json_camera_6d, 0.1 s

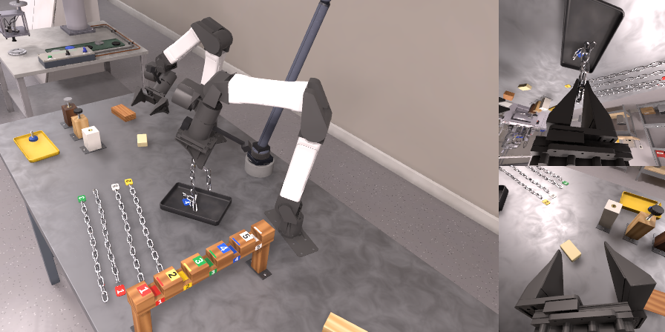R -388 -211 1485, -44 84 -33, -89 -44 8, 75. L -133 -5 1153, -40 69 60, -25 55 -80, 14. Camera 839, 8 -81 -58
{"right": {"position": [-0.388, -0.211, 1.485], "rotation": [0.074, -0.330, -0.941, -0.894, -0.440, 0.084], "gripper": 0.075}, "left": {"position": [-0.133, -0.005, 1.153], "rotation": [0.882, 0.470, 0.045, -0.252, 0.549, -0.797], "gripper": 0.014}}

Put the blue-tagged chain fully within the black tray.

{"right": {"position": [-0.388, -0.211, 1.485], "rotation": [0.074, -0.330, -0.941, -0.894, -0.440, 0.084], "gripper": 0.075}, "left": {"position": [-0.119, 0.033, 1.173], "rotation": [0.906, 0.423, 0.015, -0.243, 0.548, -0.801], "gripper": 0.004}}
